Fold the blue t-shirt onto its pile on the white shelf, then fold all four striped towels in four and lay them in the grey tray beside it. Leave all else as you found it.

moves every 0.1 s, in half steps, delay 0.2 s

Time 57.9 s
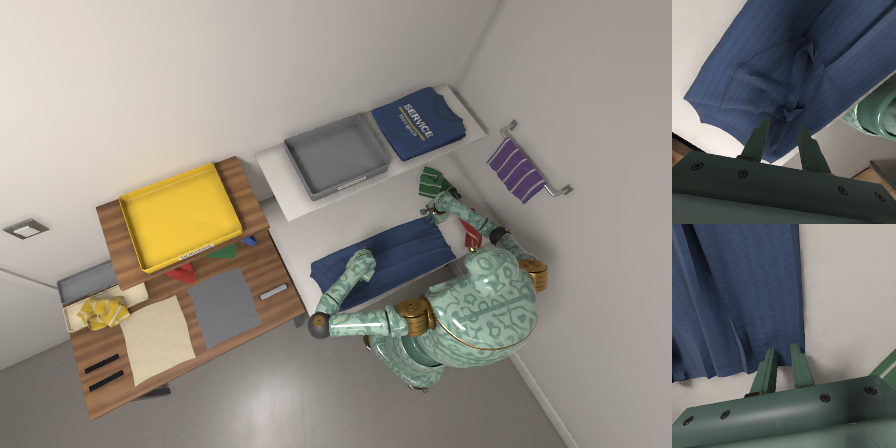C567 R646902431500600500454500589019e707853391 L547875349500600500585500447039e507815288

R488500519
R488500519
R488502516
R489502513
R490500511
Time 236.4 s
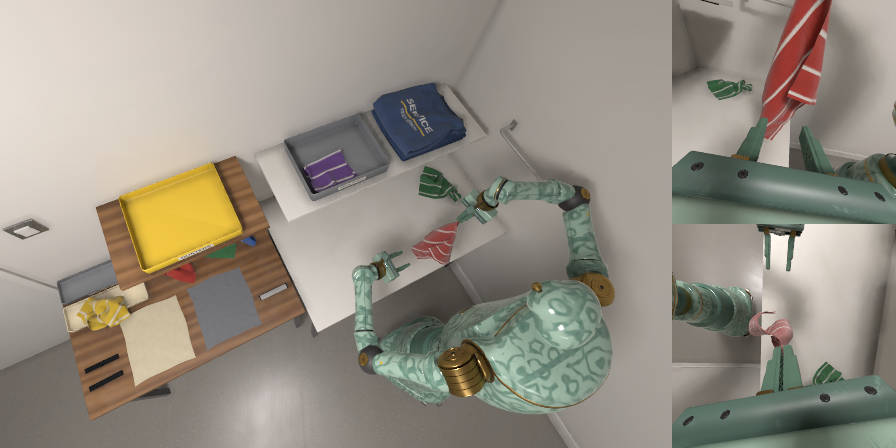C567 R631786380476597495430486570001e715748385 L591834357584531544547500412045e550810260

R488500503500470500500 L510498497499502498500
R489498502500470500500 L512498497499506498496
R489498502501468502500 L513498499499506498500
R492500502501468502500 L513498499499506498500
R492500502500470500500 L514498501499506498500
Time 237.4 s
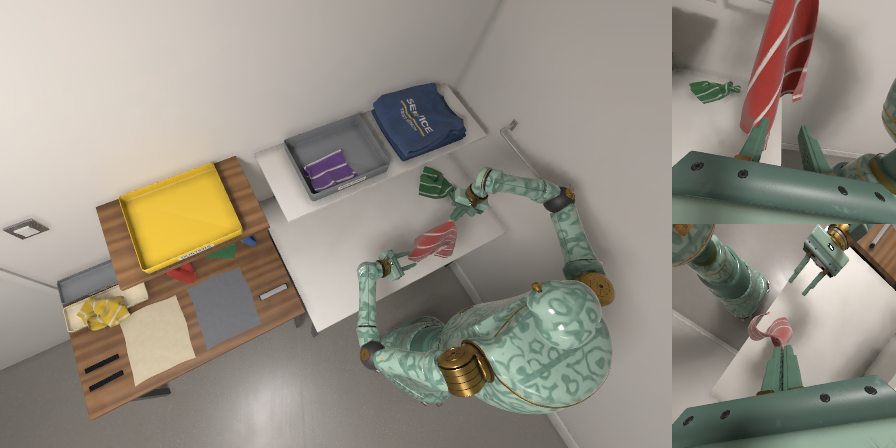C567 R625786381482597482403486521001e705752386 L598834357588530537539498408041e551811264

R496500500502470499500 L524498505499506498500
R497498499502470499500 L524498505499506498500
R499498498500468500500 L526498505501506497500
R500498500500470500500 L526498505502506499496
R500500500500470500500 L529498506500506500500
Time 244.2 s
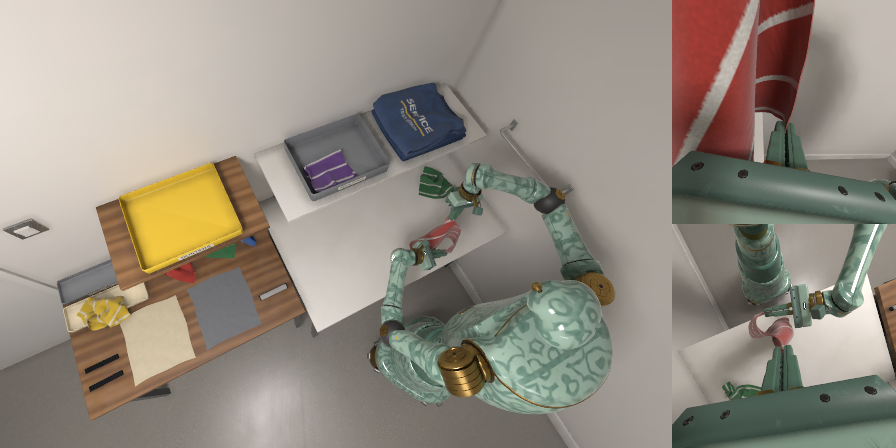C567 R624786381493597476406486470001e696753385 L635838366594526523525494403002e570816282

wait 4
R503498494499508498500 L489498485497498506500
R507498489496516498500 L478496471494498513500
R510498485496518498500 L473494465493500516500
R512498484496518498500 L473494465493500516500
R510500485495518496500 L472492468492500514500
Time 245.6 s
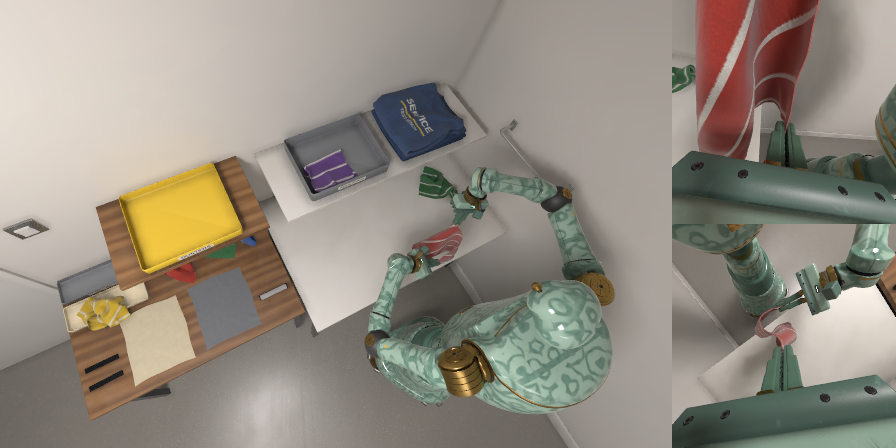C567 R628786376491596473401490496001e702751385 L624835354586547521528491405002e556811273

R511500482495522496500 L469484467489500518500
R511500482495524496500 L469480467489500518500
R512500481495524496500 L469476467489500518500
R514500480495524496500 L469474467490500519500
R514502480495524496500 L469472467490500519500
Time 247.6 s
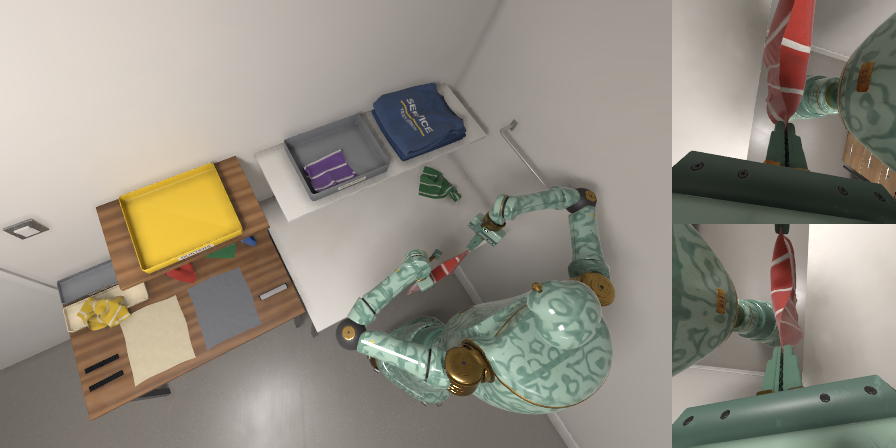C567 R641794355480593469435511575001e722750384 L596807327533595498542483411002e528770277

R512530484494526494500 L492482491490498519500
R507530489495524496500 L493488492491500517500
R503530494496514498500 L496496498494500510500
R501532497 L499504498
R500532500 L500514500
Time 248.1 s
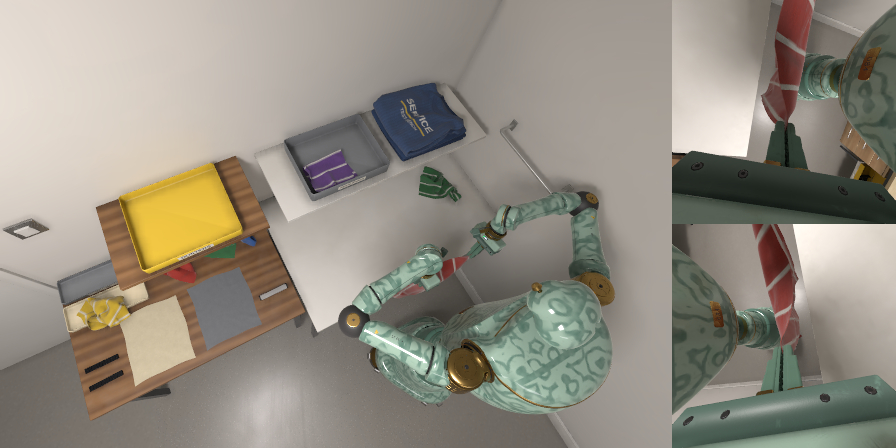C567 R644802351477593470454517587001e726754383 L594802325516598490545483412002e529760285

R500532500 L502520499
R500534500 L502526499
R500534500 L502534499
R500536500 L500542500
R500536500 L500546500
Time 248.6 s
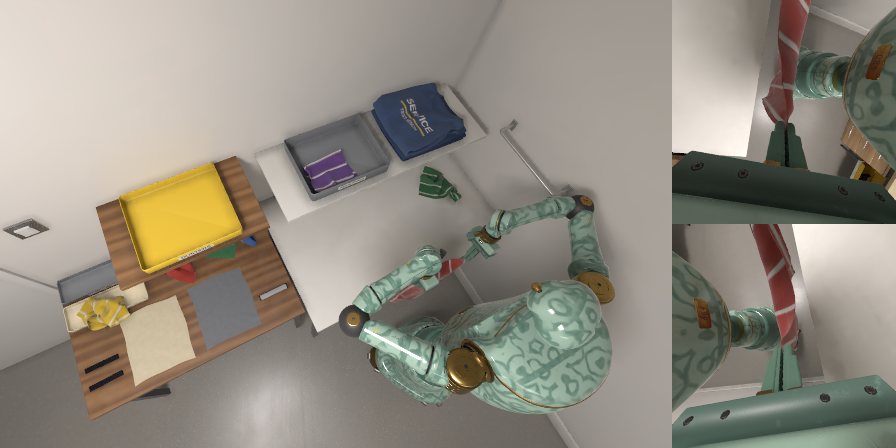C567 R644812351477592469454518587001e727760382 L594807325515598489546483413002e530763285

R501538497 L500554500
R502536499 L500554500
R500520500 L499534498
R500506500
hold
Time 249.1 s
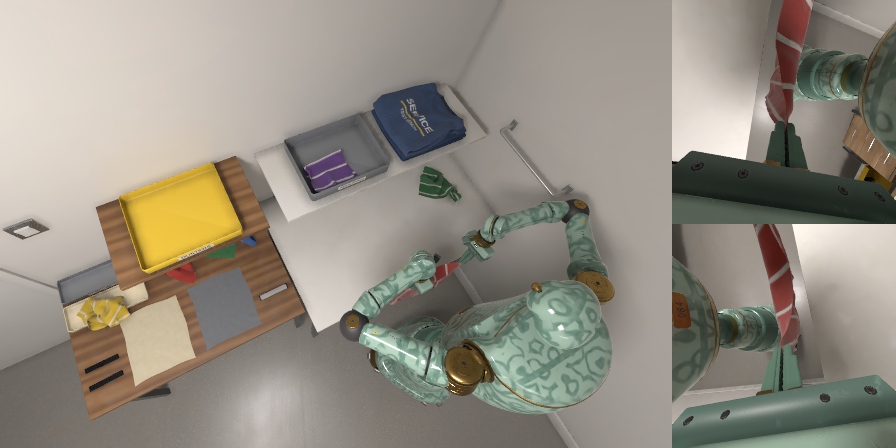C567 R644822351478592469454518587001e727766381 L594821325515598489546483413002e531772283

L502498499
hold
hold
hold
hold
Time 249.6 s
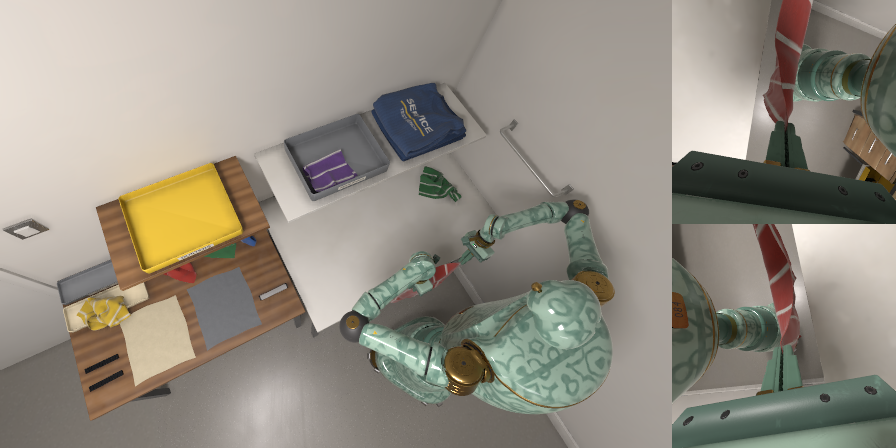C567 R644822351477592469454518587001e727766381 L594822325515598489546483413002e531773282

hold
hold
hold
hold
hold
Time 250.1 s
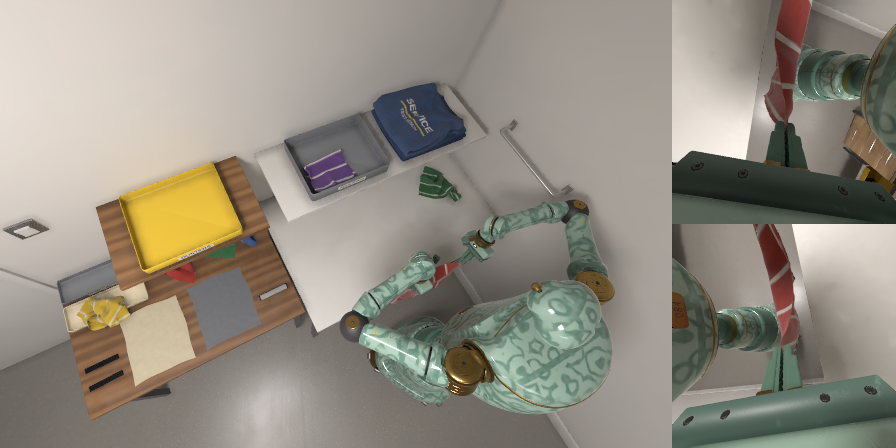C567 R644822351477592469454518587001e727766381 L594822325515598489546483413002e531773282

hold
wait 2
R502502499 L500502500
R502512499 L499510498
R501520502 L497520499
R502524503 L496524500e504524491
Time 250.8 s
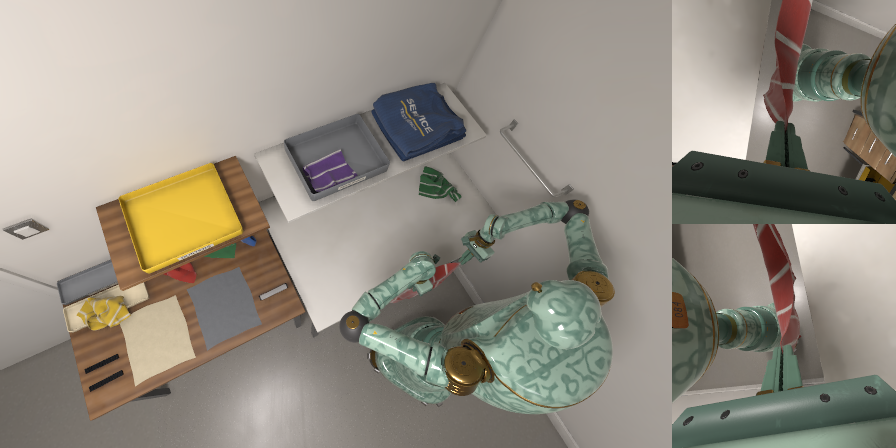C567 R644822351477592469454518587001e727766381 L594822325515598489546483413002e531773282

R500524504 L497524502
R501522506 L497522502
R500520507 L496518505
R499518505 L494518506
R497516506503502501500 L495516507
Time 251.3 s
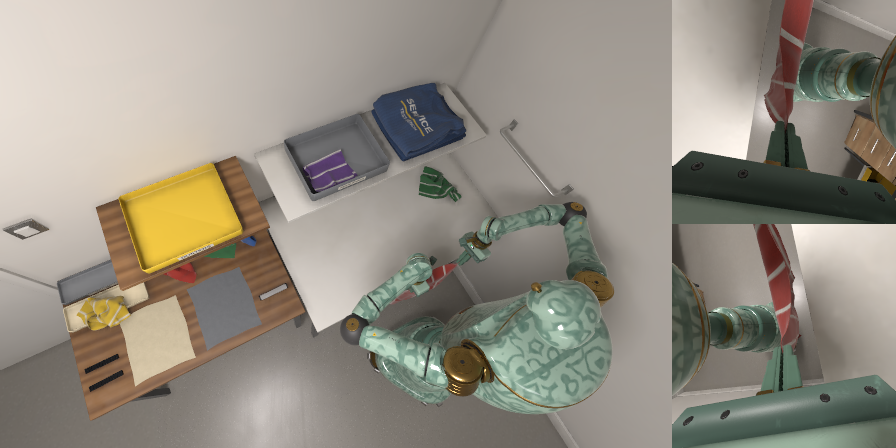C567 R644828352478592469454518587001e727770380 L593828325515598489546483413002e532778281

R494512513 L493512511503500501500
R489510518504500502500 L491510517504500502500
R486508524505500504500 L487508526504498502500
R484506532506500503500 L484508532505498501500
R481506539506500503500 L480506537506500503500
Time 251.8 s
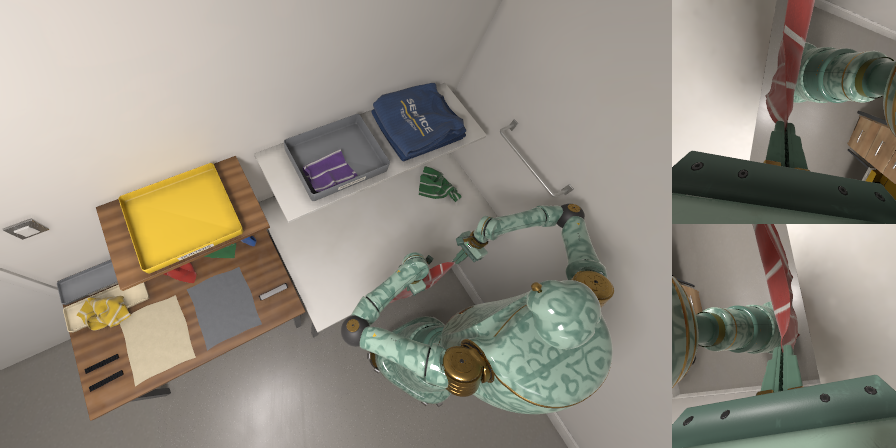C567 R642832355477593471454516587001e726772380 L591832328515598490546485412002e533780280

R478506541 L478506541506500503500
R477506544504500502500 L476506546506500503500
R476508546506500503500 L476506546506500503500
R477508544506502503500 L477508544506500503500
R478508541506502503500 L479510540505500504500
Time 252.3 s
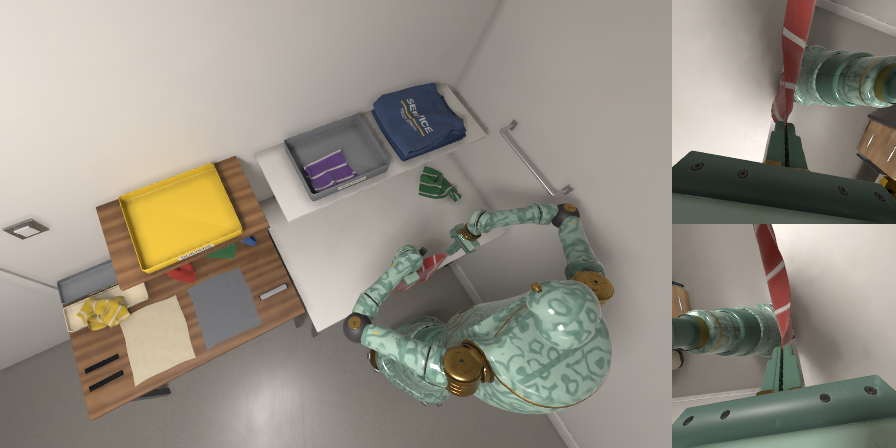C567 R637834365474593475454511588001e723773381 L586834338513599495546490412002e535781283

R478510538506500503500 L478512538506498503500
R480514537506500503500 L481512539506498503500
R482518536507502505500 L480516537507500505500
R482520536507500505500 L480518537507500505500e516518507
R480520537509500504500 L482520536508500502500
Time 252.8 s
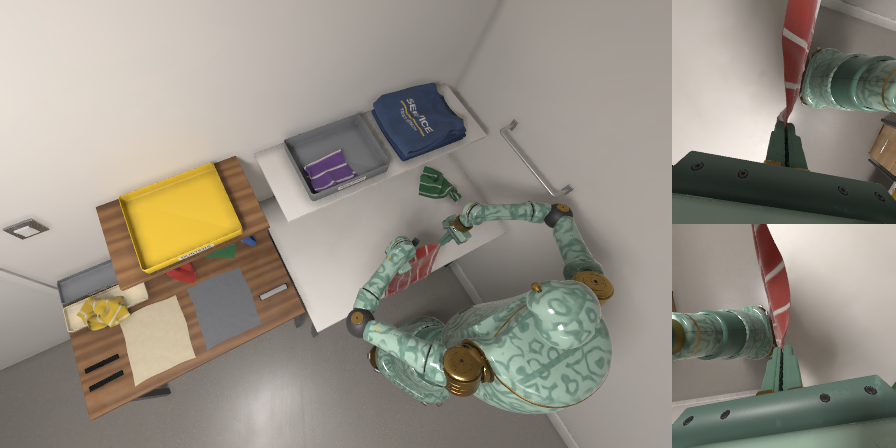C567 R631837377472594480453505588001e717775381 L580837350510600500547495412002e537783287

R480520537509502504500 L482522536508500502500
R482524536506500503500 L482524536507500505500
R482524536506500503500 L482524536507500505500
R481522534507500505500 L483522535509500504500
R482522533507502505500 L482520533509500504500
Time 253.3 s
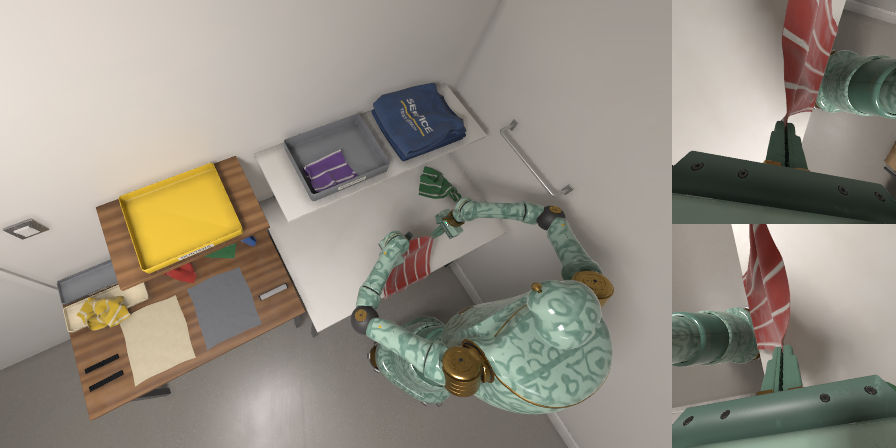C567 R626843387469594486453498588001e712778380 L574843360507600506546502411002e542787290

R482522533506502503500 L482522533506500503500
R482522533506500503500 L482522533506498503500
R481522532506500503500 L482522533506498503500
R483522531506500503500 L483522531506500503500
R486522531506500503500 L486522531506500503500
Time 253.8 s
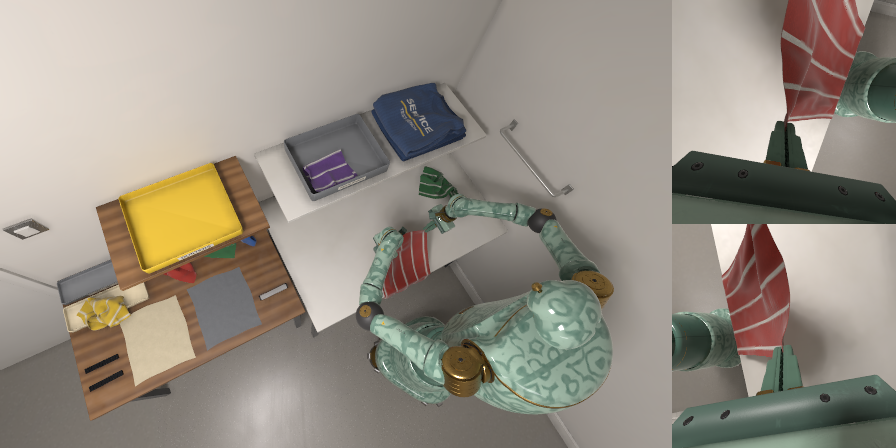C567 R621850396466594491454492588001e706782379 L570850369504599512546509412002e546790293

R483522531506500503500 L484522532506500503500
R483522531506502503500 L483522531506500503500
R485524530506502503500 L483522531506500503500
R485524530506500503500 L485522530506500503500
R486522527 L487522529
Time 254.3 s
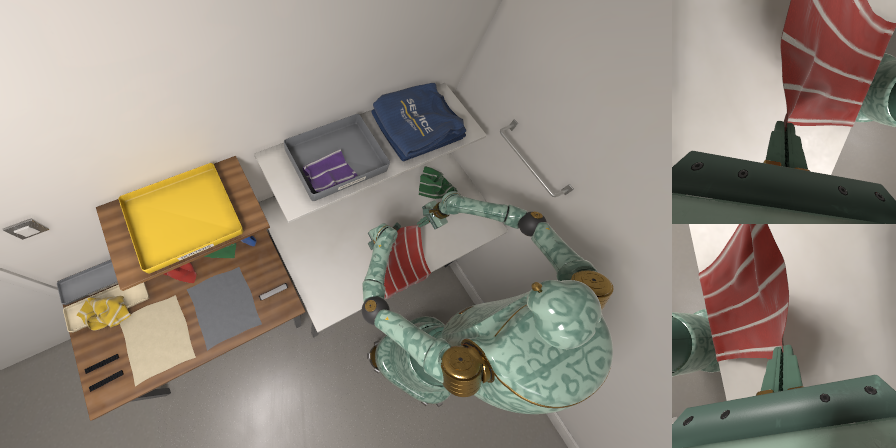C567 R616856405464593496454486588001e699785377 L565856378501599516546514412002e551791298

R493514516 L491514517504500502500
R499504505503502501500
hold
hold
hold
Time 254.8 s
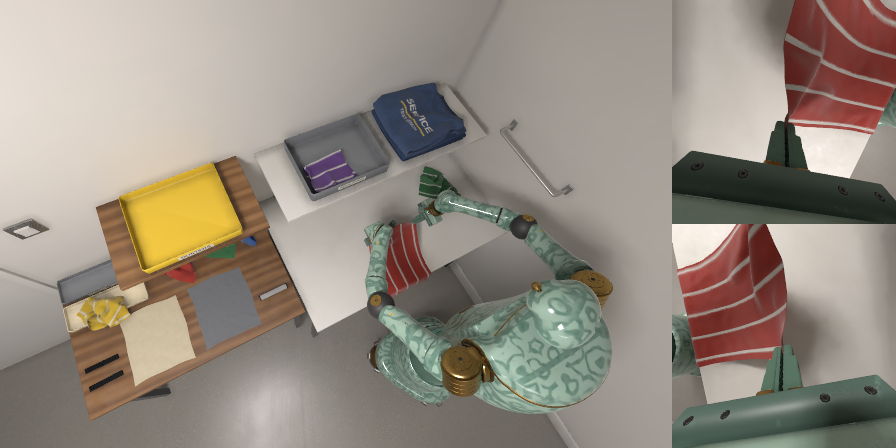C567 R614861410462593499455483587001e693787375 L562861383499598520545518413002e556792301

hold
R499498498
hold
hold
hold
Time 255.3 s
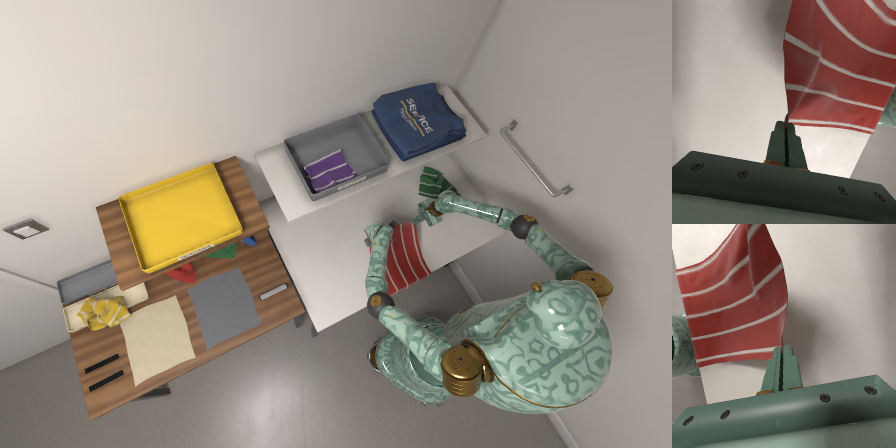C567 R614861410462593499455482587001e693787375 L562861383499598520545518413002e556792301

hold
hold
R499500505504498502500 L496498505505500501500
R495500512510498506500 L493498511509500504500
R492498514511500507500 L491500512510500506500
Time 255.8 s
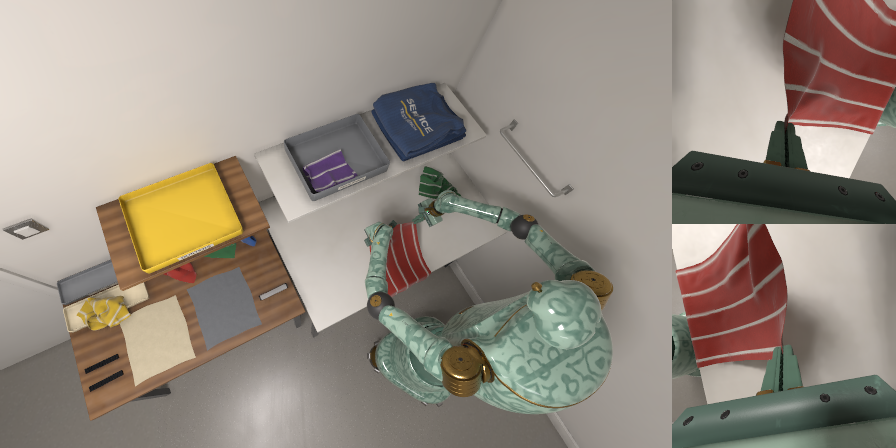C567 R613861410462592499455482587001e693787375 L562861383499598520545518413002e556792301

R494498513510502506500 L493500511510500506500
R494500513510500506500 L493498511513500506500
R494500513510500506500 L491498512513500506500
R494498513513500506500 L490500511510500506500
R494498513513500506500 L493500511510500506500
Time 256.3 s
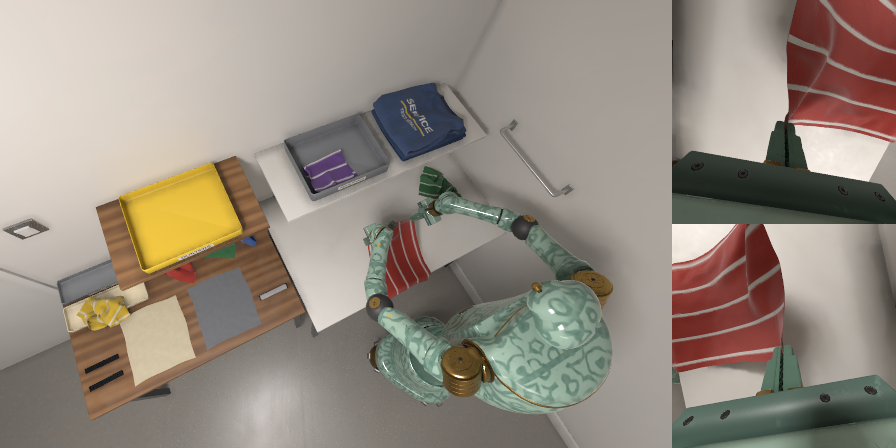C567 R612861414457590507455472585001e694788375 L560861387494595530544529415002e555793300

R495500512510500506500 L493498511510500506500
R496500514510500506500 L493498511512500505500
R495498515510502506500 L493498511512500505500
R494498513510502506500 L491498512511500507500
R494498513513500506500 L491498512511500507500
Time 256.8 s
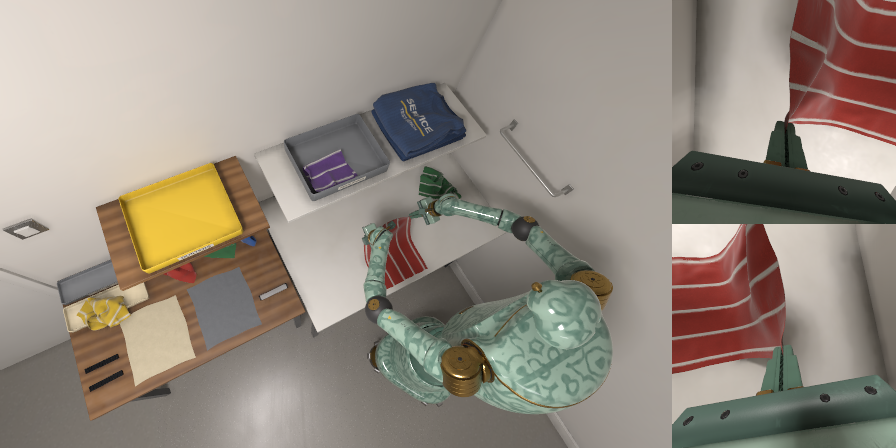C567 R610861418453586516457461581001e695789374 L557861390490592539542539418002e554794298

R494498510510500506500 L493500511510498506500
R497500506506500503500
L498498501503500501500
hold
hold
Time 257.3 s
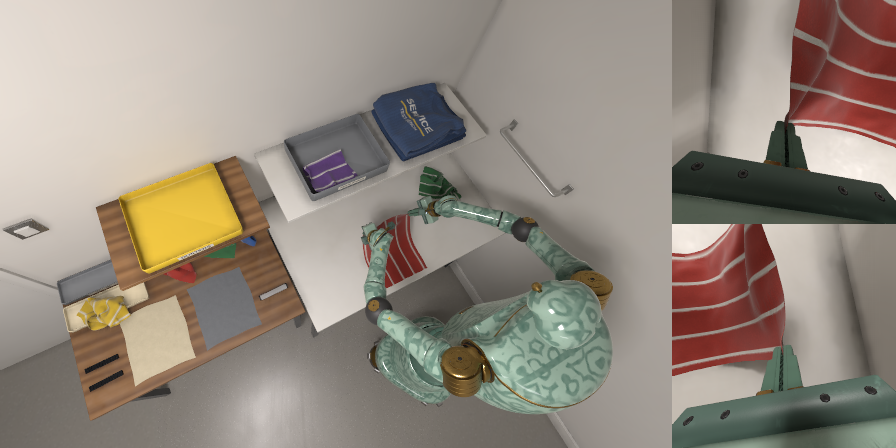C567 R609861421449583523459453578001e695790374 L556861393486588545541547422002e554795298

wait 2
R508498486 L505500485
R514498473501500502500 L512500472501500502500
R518500467504500502500 L517502465503500501500
R518502467 L517502465503500501500
R516504468 L515504466503500501500
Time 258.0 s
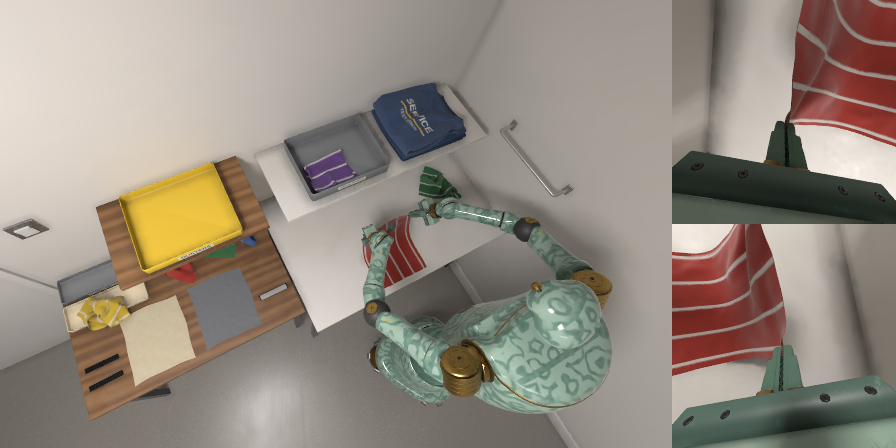C567 R610861418449583524459452578001e699791374 L557861390485588546541548422002e552796295

R514504469501500502500 L514504469
R518506467 L517506465501500502500
R519506466503500501500 L518504464503500501500
R519506466504500502500 L517506465504500502500
R518510464504500502500 L518510464504500502500
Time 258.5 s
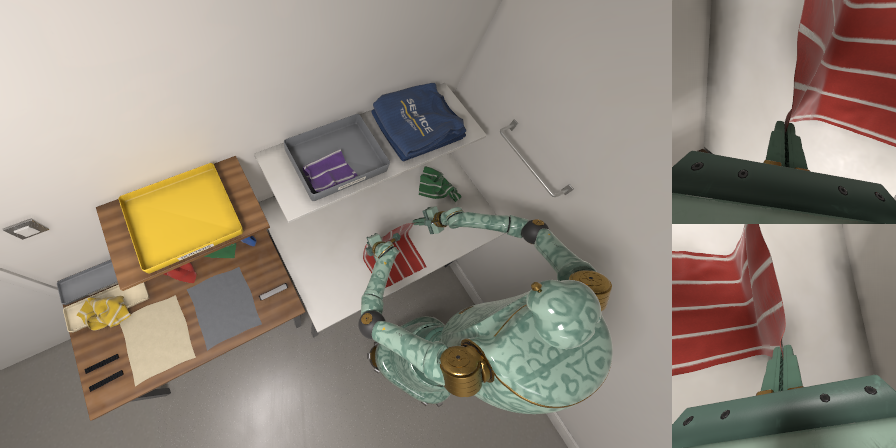C567 R614862409448582525460451577001e707793373 L561862381485586548540550423002e549799286

R517512462504500502500 L518512464504500502500
R518514464505500501500 L518514464504500502500
R517516462504500502500 L517516462504500502500e495508471
R517520462504500502500 L519520461504500502500
R518520464504500502500 L518522464504500502500
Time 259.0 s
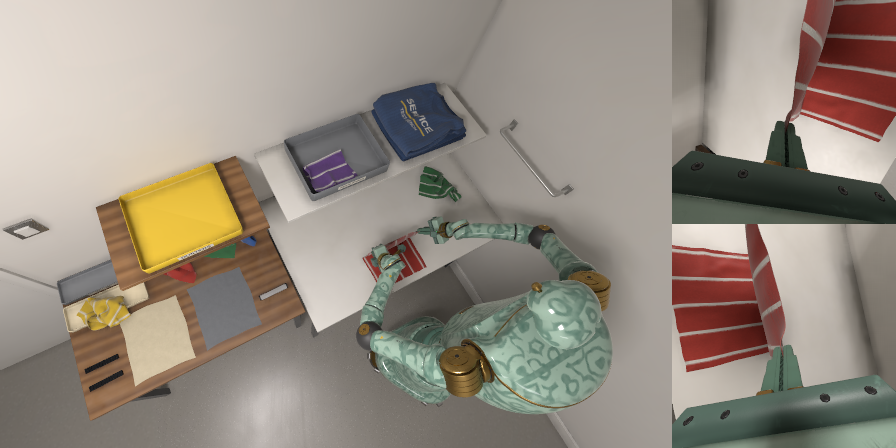C567 R619865399447580528461447575001e715798369 L566865371483584551539553425002e547803278

R519522466504500502500 L518522467505500501500
R518524467505500501500 L518522467505500501500
R516526468506500503500 L518526467504500502500
R516530468506500503500 L518530467505500504500
R519534468505500504500e515520478 L517532469506500503500
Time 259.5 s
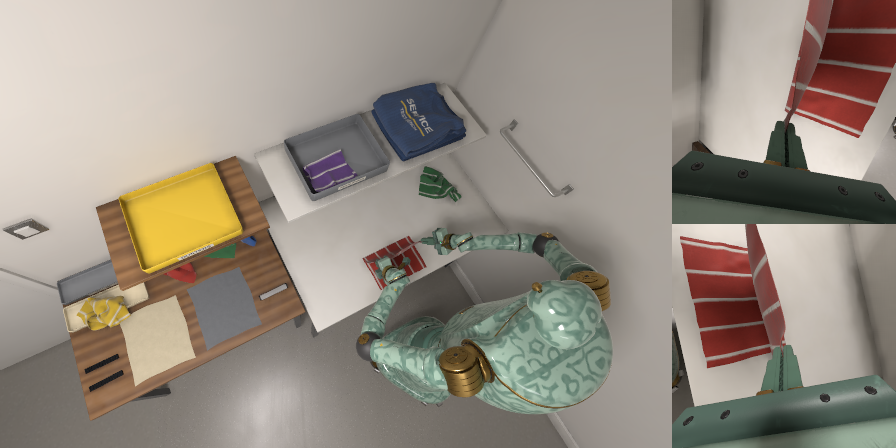C567 R624871390445578531462444573001e721803363 L570871362481582554538557427002e548806270

R517534469504500502500e514520476 L515534470505500501500
R515536470505500501500e511522471 L515536470505500501500
R513534474506500503500e509522467 L514534473506500503500
R514536476506500503500 L514536476506500503500
R514536476 L512536477504500502500
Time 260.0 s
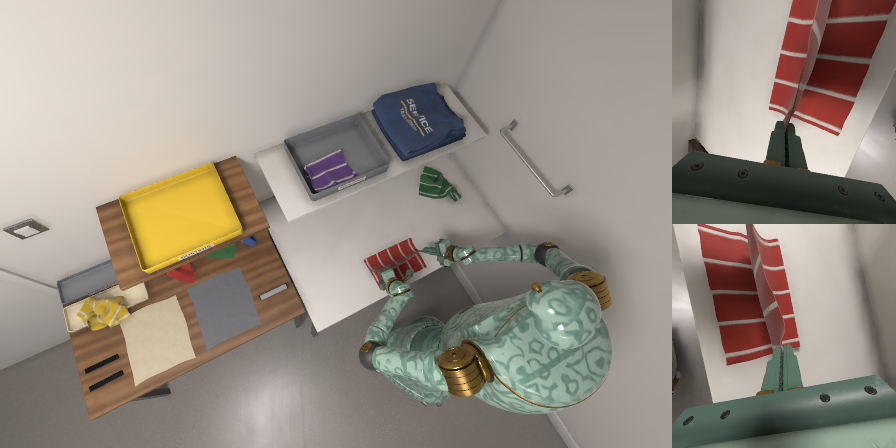C567 R628880381443575535463439570001e725809356 L575880353480579558537561430002e551811263

R512538477504500502500 L512540477504500502500
R510540478505500504500 L512542477504500502500
R511542480506502503500 L512542477504500502500
R511538480 L510538481505500501500
R511534482504500502500 L509536483505500501500
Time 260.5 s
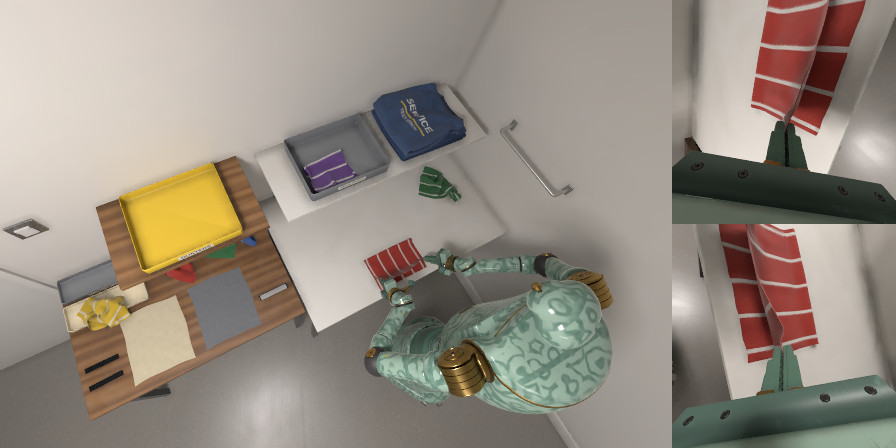C567 R632891375441571538465435567001e726815346 L578891347478576561535565432002e556815258

R507526489504500502500 L507526489504500502500
R505518493505500501500 L504518491504500502500
L500508496e504502502
R502500499500500500510 L502502499501500502510e499498505
R500498500500500500506 L500498500500500500506
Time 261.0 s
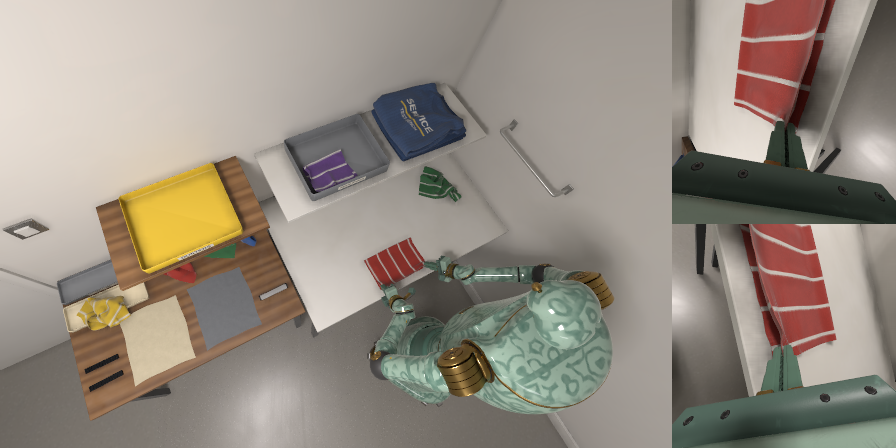C567 R634899371440569541466432565001e725820338 L580899343476573564534568435002e561818256

R500498500500500500509 L500496500500500500503
R501496497 L500494500
R502494499500500500507 L501494497500500500509
R502492499 L501492497
R502492496 L501492497
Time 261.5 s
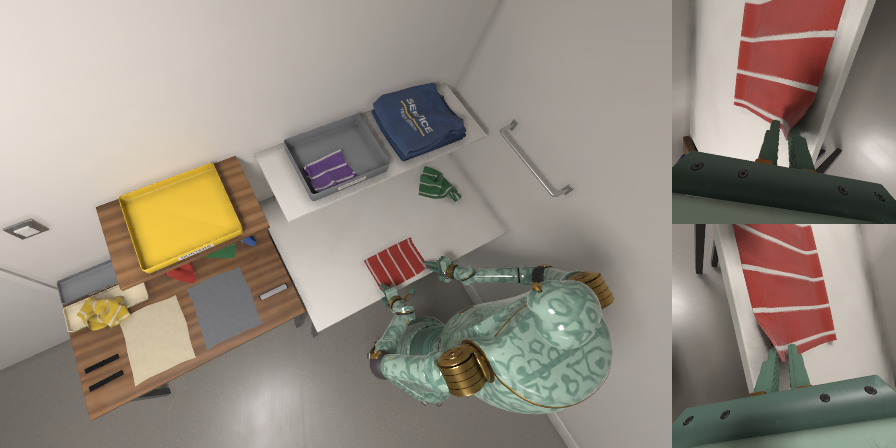C567 R634899371440569541466432565013e726820338 L580899343476573565534569435013e560818257

R504490491499500498500 L503490494497500499500
R507490484496500498504 L508488486496500498504
R510488481 L511486480496500498500
R513486479497500499500 L512484477496500498500
R510482481495500499500 L510482478496500498500
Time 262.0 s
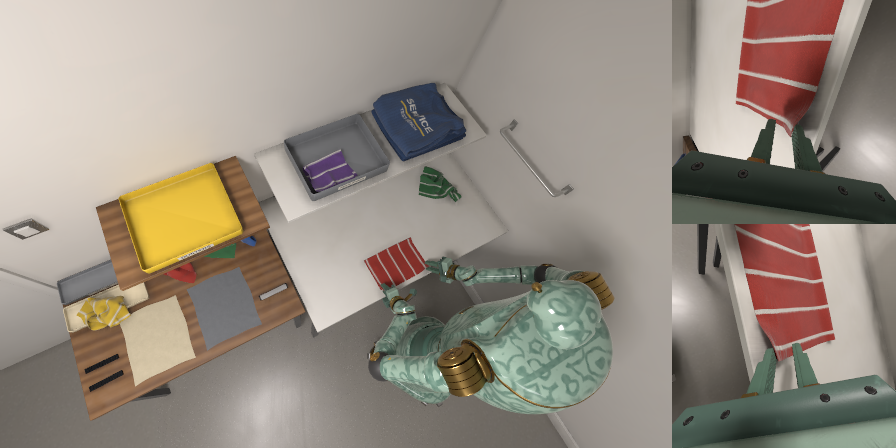C567 R635896369441570540465433566024e728819338 L581897341477574563534567434024e559817255

R508480486494500497504 L509480483496500498504
R505480493493500495500 L504480491491500496500
R502478496487500494500 L501478495487500494500
R502474496484500493500 L501472497486500492500
R503470498486498492504 L501468497484500493504
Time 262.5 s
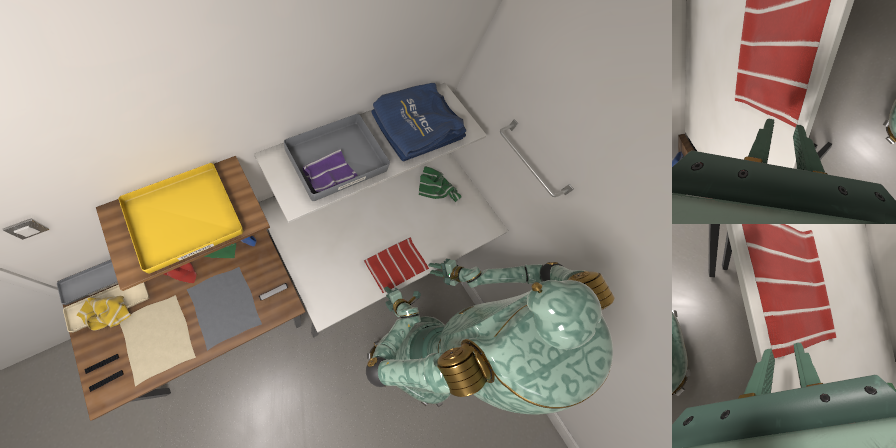C567 R638892365442573537464437569028e732817340 L584892336479578559536563431028e556816251

R503466498486498492500 L500464496484500493500
R503464498484500493500 L500464496486500492500
R504458500484500493500 L497460495486500492500
R507454500486500492504 L495456496484500493504
R506452499486500492500 L497452495484500493500
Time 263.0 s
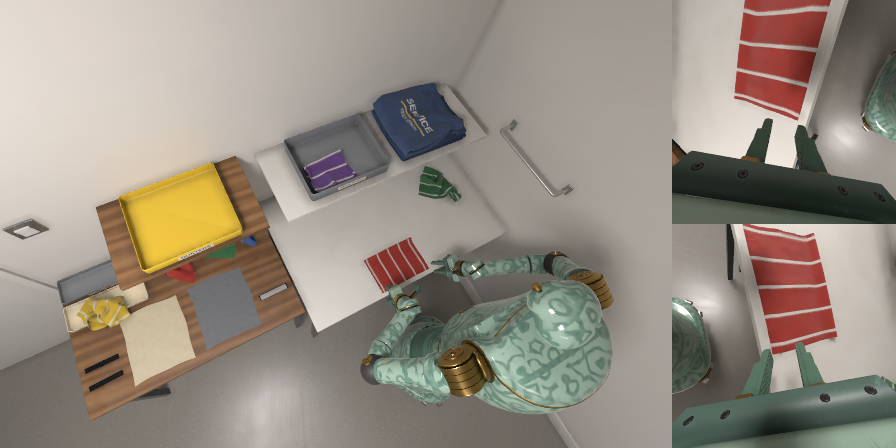C567 R638883364448581526460450577032e734811349 L584883335485586548540550423032e551812253

R504454500486500492500 L497454495487500494500
R503470501490500494500 L498470497491500496500
hold
hold
hold
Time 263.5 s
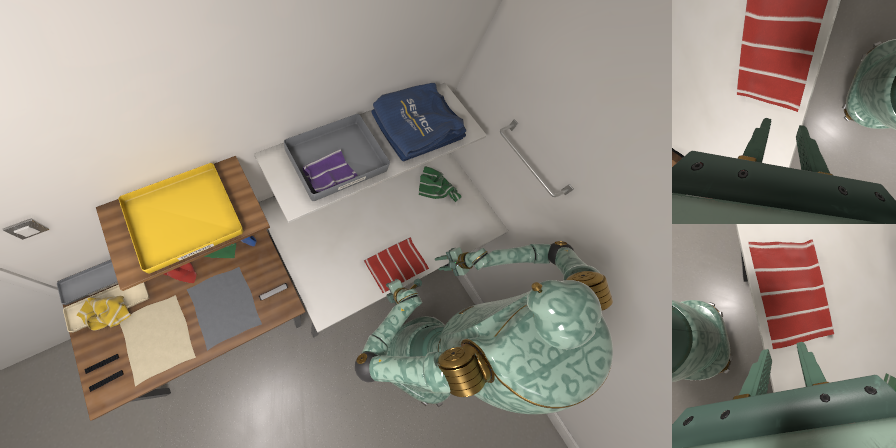C567 R640872364453587516457462582036e735804356 L583872334490592537543538418036e546808255

L500500500
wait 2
L500500500
hold
L500500500
hold
L500500500
B502501496
B506504486
R498500501 B513507471
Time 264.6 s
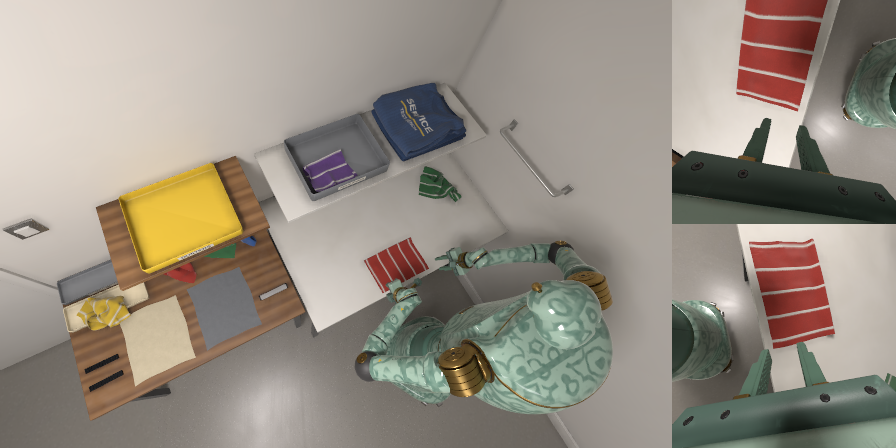C567 R640872364454587516457462582036e735804356 L582872334490592537543538418036e546808255

B520511457
B525513446
B528515439
B528515438
B527515440
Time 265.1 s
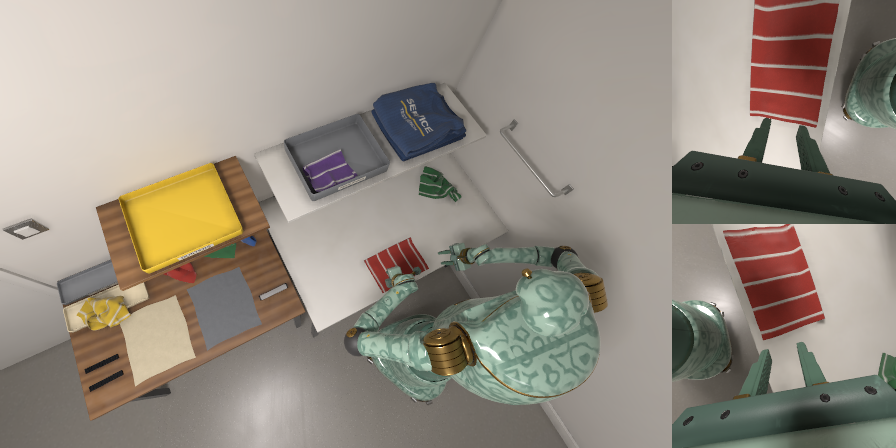C567 R644872372456587522470463588036e737804351 L583872351495592538531538413036e538808274

B525513445
B521511454
B515508468
B508504483
hold
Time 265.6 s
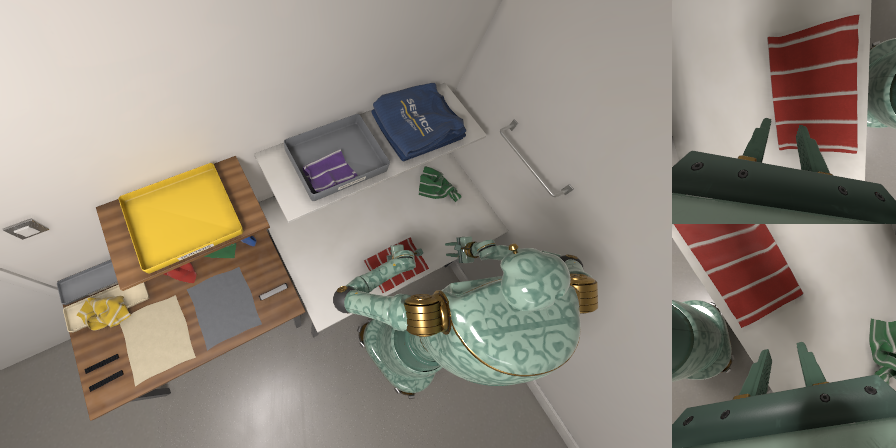C567 R653872382462587530488463592036e740804342 L589872373503592538512538408036e528808309

hold
hold
hold
R497500499500502500500 L498500501500502500500
R481502488496512500500 L497502506497512502500
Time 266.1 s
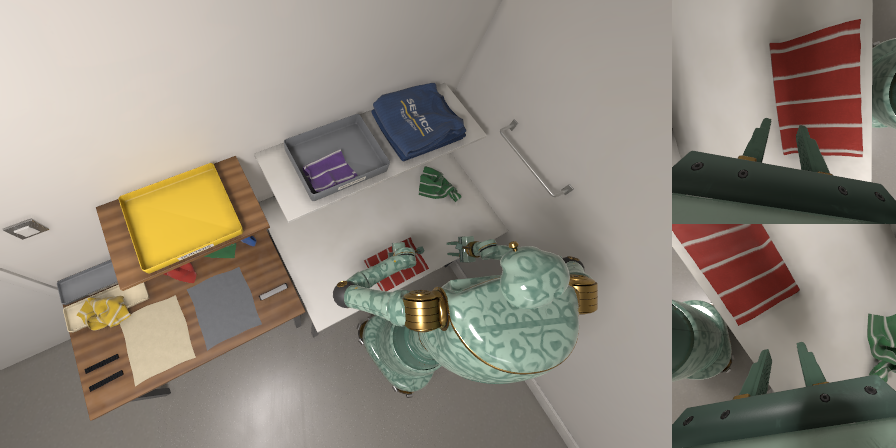C567 R654872382462587531489462592036e740804341 L590872375504592538511538408036e528808314

R464504477491524501500 L493504511492524502500
R453506474488530500500 L490508515489528502500
R454508476488530500503 L490508515489530502503
R457508474488528500500 L492508514490530503500
R457508474488530500500 L493508511490528503500
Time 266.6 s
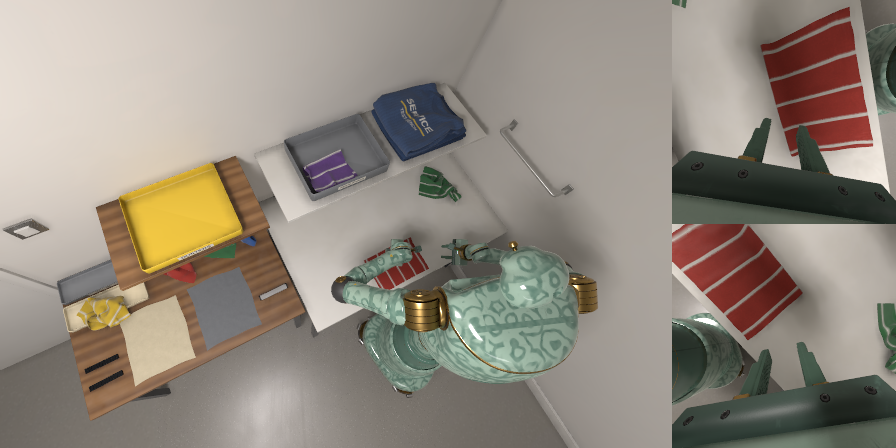C567 R646874378467589531506469595036e733810339 L588874377508594532494532406036e526805317

R458508476491530501500 L495510507490528503500
R460510475491528501500 L495510507490530503500
R461510477488530500500 L495510507490530503500
R462512478488530500503 L496510505489528502503
R462512478488530500500 L497510502489528502500
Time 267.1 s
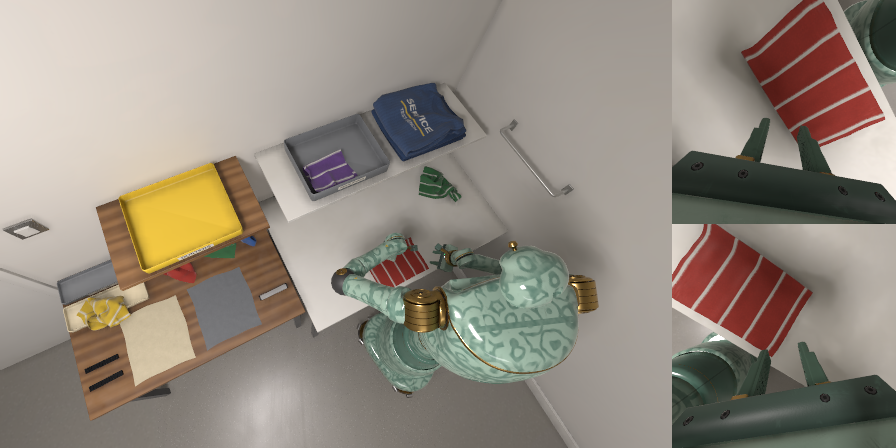C567 R635876371476592530532478592039e719820334 L586876380512597520467523408039e526802323

R464510477488528500500 L497512499490530503500
R466510478491526501500 L502512499492528502500
R467512482491526501500 L503512498492524502500
R466514481491524501500 L504512500492524502500
R465514483491524501500 L507514500492524502500
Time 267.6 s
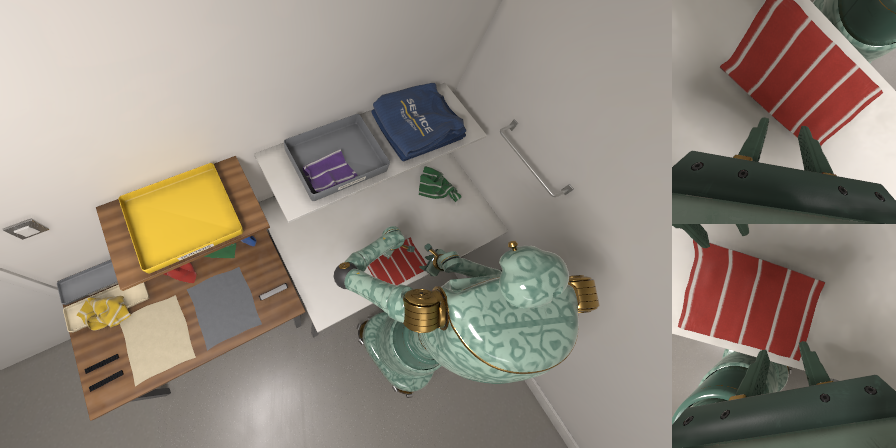C567 R625880366483595526556487582042e704825328 L586880381514599508444515419042e528800329

R466514485491524501500 L508516502492524502500
R470514488491522501500e459500496 L510514501492522502500
R482508492e480496514 L507508500
R494502497500504500500e503492529 L503502501498504501500
R497500499500502500500e505492529 L502500499500502500500
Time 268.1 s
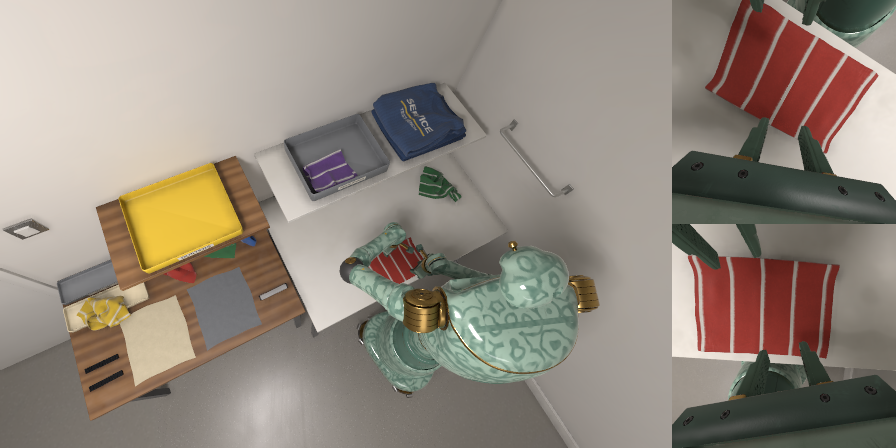C567 R616884362488597521572494569042e690826324 L588884381513599498428508432042e533801334

R488506495496510500500e485496506 L507508500498510501500
R474514492491520501500e463500489 L511516503495518503500
R468518489491524501500 L515518505492524502500
R472516491491522501500 L514516504492522502500
R481510495e480492509 L510508501497514502500
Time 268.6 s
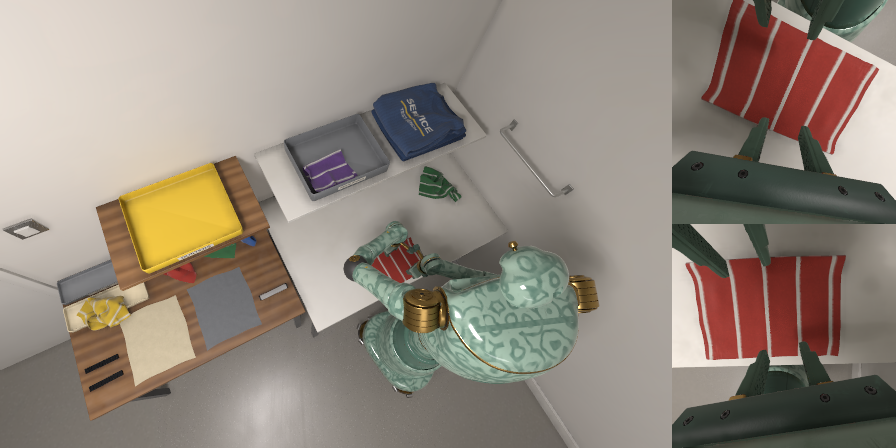C567 R612886361490598519579496561042e686825327 L590886381511599494421505439042e537802336

R494502497498504501500e499490526 L504502500
R499500498500502500500e505490529 L502502499500502500500
R489508497496510500500e488492516 L507508500496510500500
R479516496493518500500e471494503 L513514502494516501500
R484510496496514500500e476496498 L511510503497512502500
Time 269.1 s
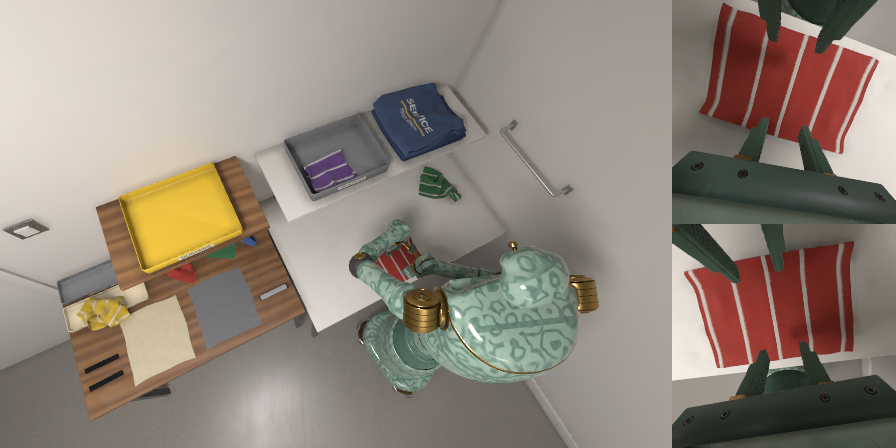C567 R608888360492598516585498553042e682823330 L592888382509599489415502447042e542803338

hold
hold
L500500500500500500500
hold
hold
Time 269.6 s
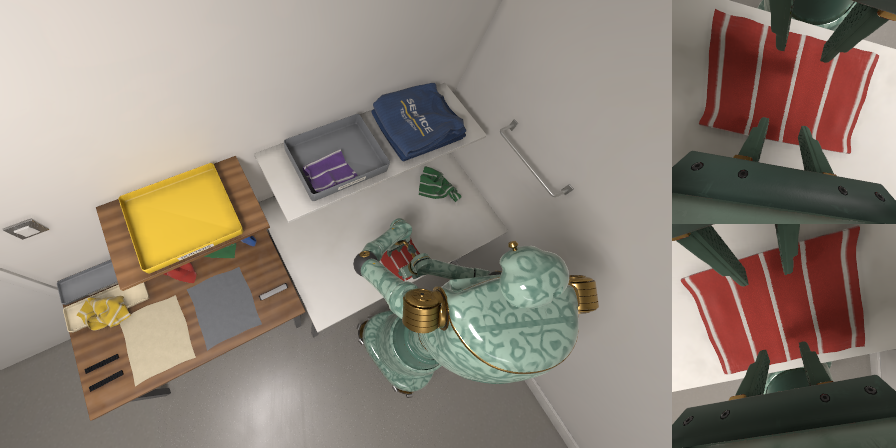C567 R606890359493599514589500546042e677822331 L594890382507599486412500453042e546803341

R500518500 L501518497
R502538499500498500500e495494512 L502538496
R504542500e494494513 L502544496500498500500
R504536500e494496506 L502536499
R502530499e492496507 L502528499
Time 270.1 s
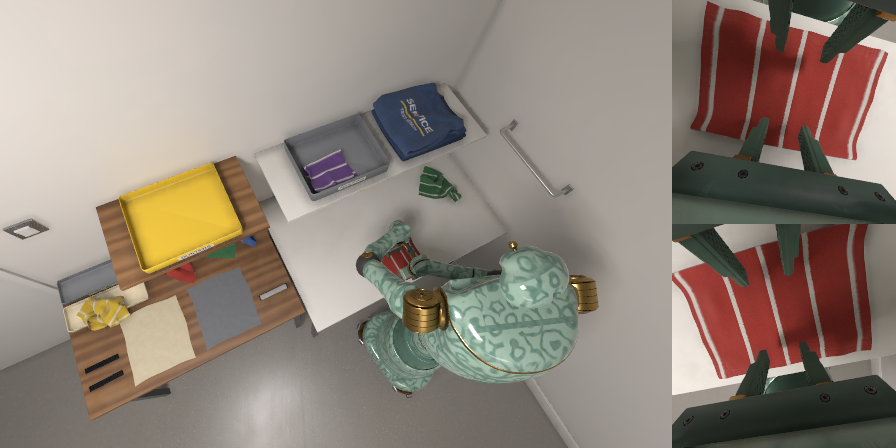C567 R606895359493599514588500547042e677822332 L594895382507599486412500453042e549805340

R499524498500498500500e494494510 L502524496
R499516498e497494511 L502516499500498500500
R502508499e499496510 L502510499
R502504499 L500504500
R502504499500500500503
